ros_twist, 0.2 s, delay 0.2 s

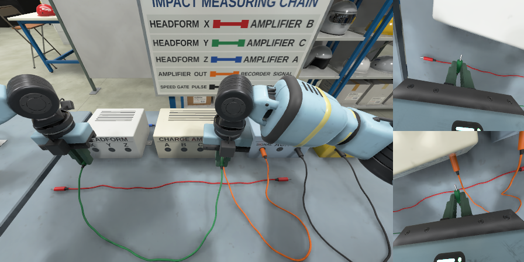R 480 -72 93, 0 1 -100, -7 -100 -1, 11. L 487 320 93, 0 0 -100, 5 -100 0, 11. Base. Head 0 44. Camera 212 0 468, 73 0 -69, 0 -100 0

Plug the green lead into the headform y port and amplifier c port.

right_twist: {linear: {x: 0.058, y: 0.025, z: -0.034}, angular: {x: -0.02, y: 0.02, z: 0.06}}
right_gripper: {position: 0.000}
left_twist: {linear: {x: 0.058, y: 0.007, z: -0.039}, angular: {x: -0.01, y: 0.01, z: -0.06}}
left_gripper: {position: 0.000}
cmd_vel: {linear: {x: 0.000, y: 0.000}, angular: {z: 0.00}}
head: {pan: 0.00, tilt: 0.00}
